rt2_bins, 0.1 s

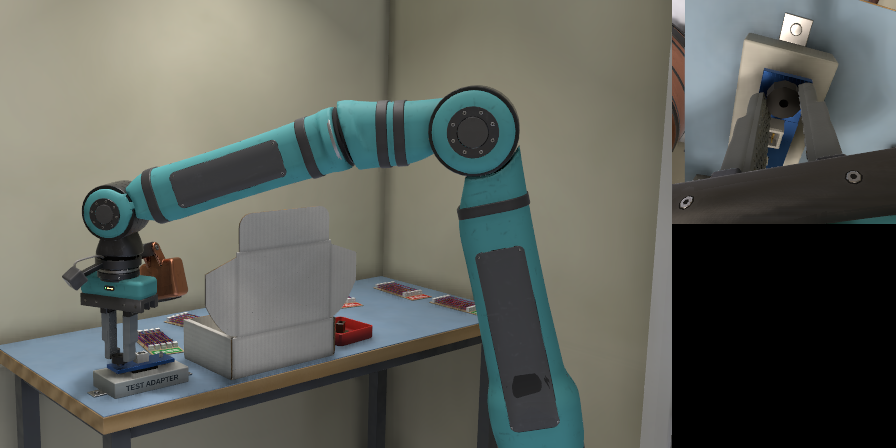R 721 28 61, 0 0 -100, 99 -15 0, 23. Camera 77 1273 498, 23 -96 -17, -97 -24 2

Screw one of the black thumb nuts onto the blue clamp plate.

0 128 128 128 128 128 104 255
